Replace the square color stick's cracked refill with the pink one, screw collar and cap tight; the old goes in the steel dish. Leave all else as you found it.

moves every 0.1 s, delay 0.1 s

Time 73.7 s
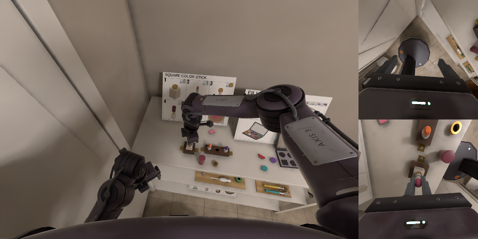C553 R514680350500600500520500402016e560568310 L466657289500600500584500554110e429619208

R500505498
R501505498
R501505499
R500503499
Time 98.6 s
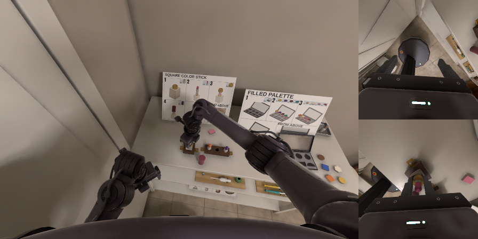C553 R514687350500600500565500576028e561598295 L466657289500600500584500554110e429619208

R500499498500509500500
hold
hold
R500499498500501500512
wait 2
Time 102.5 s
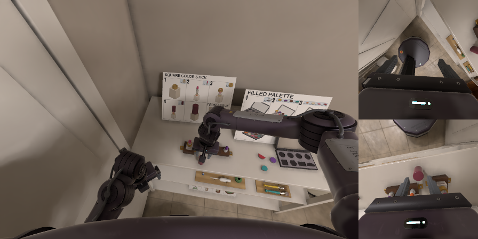C552 R529681331500600500403500524046e587577300 L466657289500600500584500554110e429619209

hold
R500505499
R500512499
R500519499
R500522499500499500500
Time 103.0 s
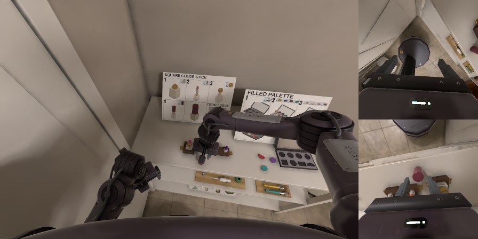C552 R529684331500600500403500524046e585580300 L466657289500600500584500554110e429619209

R500520499
R500515499
R500510498
R500507498
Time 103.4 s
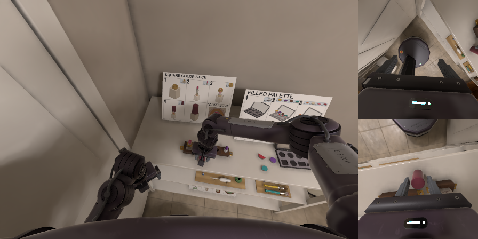C552 R530692331500600500403500523046e583583299 L466657289500600500584500554110e429619209

R500503499
hold
hold
R500499499500500500460
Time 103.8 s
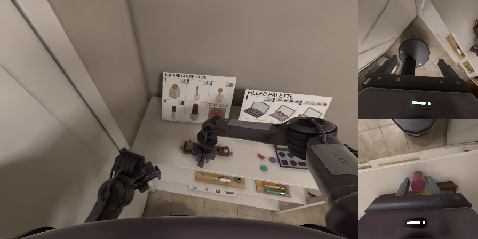C552 R529694331500600500403500523046e582584299 L466657289500600500584500554110e429619209

R500500499500500500460
R500500499500500500460
hold
R500499499500500500460
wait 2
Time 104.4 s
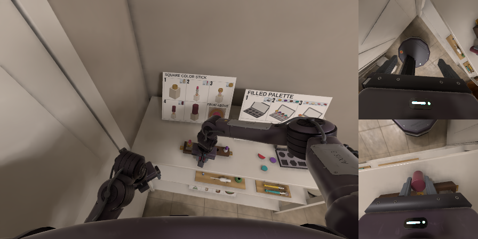C552 R529694331500600500403500523033e582584299 L466657289500600500584500554110e429619209

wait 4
R500499498
hold
hold
hold
R500495499500497500500
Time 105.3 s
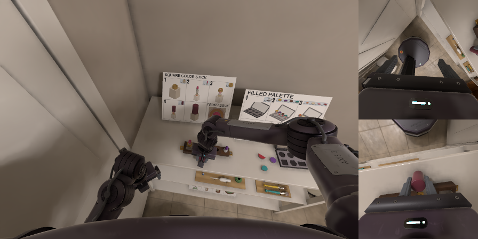C552 R529694331500600500403500523033e582584299 L466657289500600500584500554110e429619209

R500490499501493500500
R501485499501489500500
R501480498500485500500
R500474499500480500500
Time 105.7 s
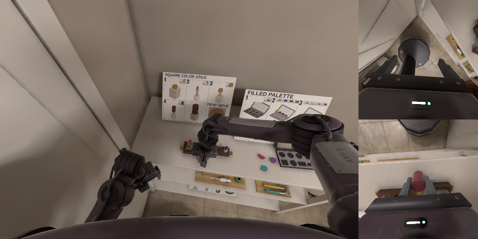C552 R530689331500600501401500510033e584581300 L466657289500600500584500554110e429619209

R499470499500477500500
R500471499499478500500
R500474499499480500500
R499472500500477500500
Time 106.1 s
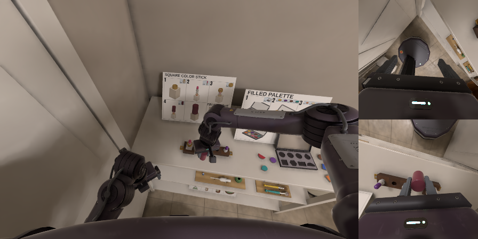C552 R529676331500600500404500473033e588571302 L466657289500600500584500554110e429619209

R498469502500472500500
R493470507500462500500e494473509
R488475514500452500500e484475512
R482485521500447499500e473481514
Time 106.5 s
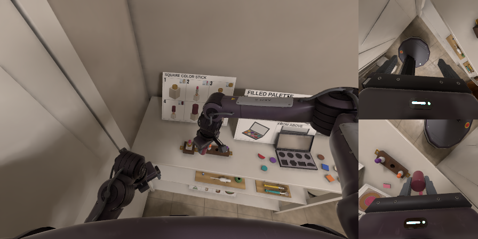C552 R526663335499600500434500425033e585561306 L466657290500600500584500554110e429619209

R478495525500446500500
R476498526500446500500
R478500525501448500500
R483507519501459500500
